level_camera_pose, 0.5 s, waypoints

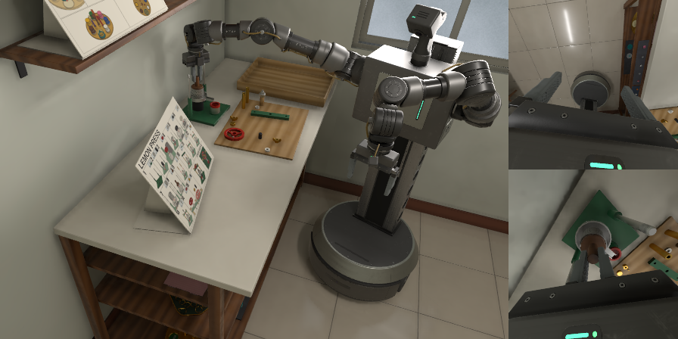R -215 832 1695, 0 100 0, 82 0 57, 19. L 381 767 931, 0 100 0, -79 0 61, 110. Base. Camera 1001, 3 62 78, 100 -5 0
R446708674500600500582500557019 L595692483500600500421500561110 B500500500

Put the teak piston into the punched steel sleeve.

R446715674500600500582500557000
